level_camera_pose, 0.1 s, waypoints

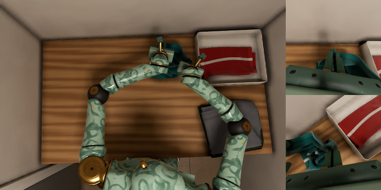R 228 1076 304, 16 84 51, 94 3 -35, 3. L 97 1080 404, 14 70 70, 98 0 -20, 6. Base. Camera 2025, 0 99 14, 100 0 0
R557769326516584551594503465003 L524770351514570570598500480006 B500500500

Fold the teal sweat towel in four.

R557768326516584551594503466000 L524769351514570570598501480007
